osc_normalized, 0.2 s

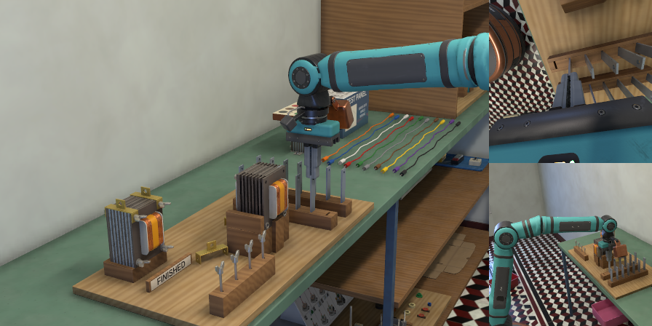R 768 -10 144, 0 0 -100, 99 15 0, 3. Base. Camera -61 1214 653, 61 -73 -31, -77 -64 -3

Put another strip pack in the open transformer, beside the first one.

[0.000, 0.008, 0.276, 0.000, 0.000, 0.000, 1.00, 0.000, 0.000, 0.000]
